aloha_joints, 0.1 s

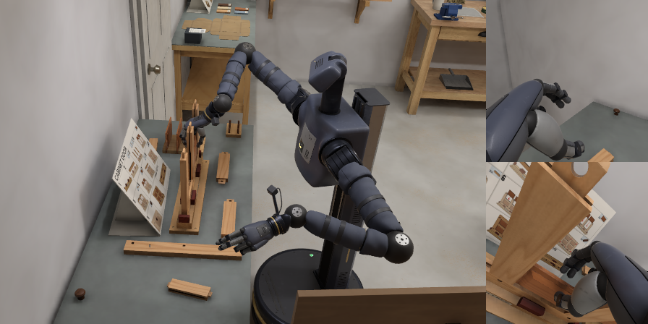R joints -52 130 51 124 62 -69 94, 520 -230 197, 6 -3 -100, 96 -26 7, 30, tips 15 24 124, 23 69 125, 6 69 125, -10 41 64, -22 40 58. L joints -38 72 37 134 15 -47 105, 508 401 241, 73 -27 -63, -62 -64 -45, 65, tips 15 -7 124, 23 -86 125, 6 -86 125, -10 -40 66, -21 -39 59. Torso joints 630. Base. Camera 759 1440 1268, -22 -80 -56, -97 23 5
[-0.662, 1.248, 0.647, 2.337, 0.270, -0.821, 1.835, 0.67, 0.015, -0.007, 0.124, 0.023, -0.086, 0.125, 0.006, -0.086, 0.125, -0.010, -0.040, 0.066, -0.021, -0.039, 0.059, -0.906, 2.271, 0.897, 2.171, 1.085, -1.203, 1.641, 0.31, 0.015, 0.024, 0.124, 0.023, 0.069, 0.125, 0.006, 0.069, 0.125, -0.010, 0.041, 0.064, -0.022, 0.040, 0.058, 0.630, 0.000, 0.000, 0.000]

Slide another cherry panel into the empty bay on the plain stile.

[-0.663, 1.246, 0.649, 2.338, 0.270, -0.820, 1.833, 0.67, 0.015, -0.006, 0.124, 0.023, -0.087, 0.125, 0.007, -0.087, 0.126, -0.010, -0.040, 0.066, -0.021, -0.039, 0.059, -0.839, 2.269, 0.919, 2.157, 1.172, -1.223, 1.583, 0.31, 0.015, 0.024, 0.124, 0.023, 0.069, 0.125, 0.006, 0.069, 0.125, -0.010, 0.041, 0.066, -0.022, 0.040, 0.058, 0.630, 0.000, 0.000, 0.000]
